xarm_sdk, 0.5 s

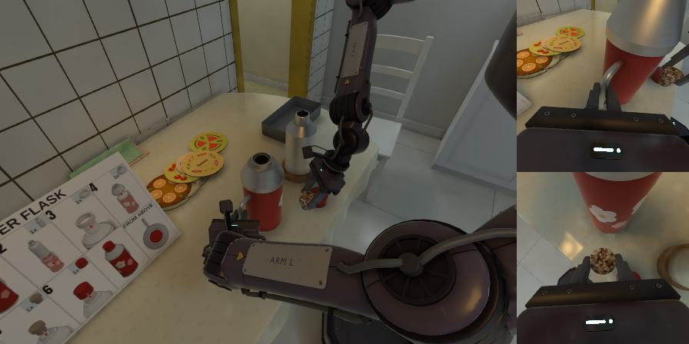R 397 -94 105, 39 16 -91, 37 -93 0, 46. L 570 17 127, 13 -87 -47, -99 -14 0, 11. Base. Camera 415 413 689, 17 -70 -70, -98 -20 -4
right.set_servo_cartesian([396.8, -94.0, 104.7, 179.9, -25.0, 21.7])
right.set_gripper_position(352)
left.set_servo_cartesian([569.7, 16.6, 126.9, -179.9, -61.9, -81.7])
left.set_gripper_position(87)
base.move(0.0, 0.0, 0.0)

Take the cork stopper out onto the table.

right.set_servo_cartesian([394.0, -94.5, 44.8, 179.8, -25.4, 22.4])
right.set_gripper_position(276)
left.set_servo_cartesian([569.8, 16.6, 127.2, -179.4, -61.9, -82.2])
left.set_gripper_position(0)
